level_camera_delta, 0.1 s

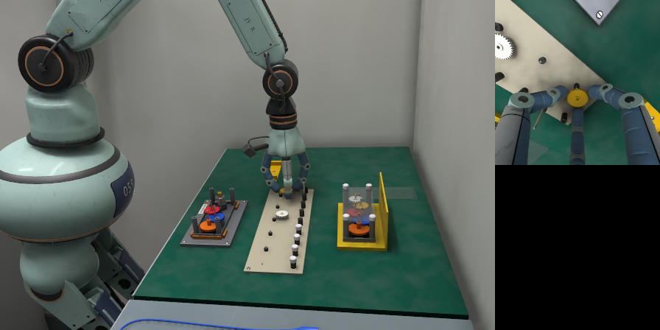R 52 456 949, 0 100 0, 1 0 100, 34, tips 0 -25 147, 22 12 147, -22 13 147. Base. Camera 475, -3 38 92, 100 8 0

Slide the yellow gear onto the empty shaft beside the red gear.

R497500498t500500500i500500500m500500500 B500500500
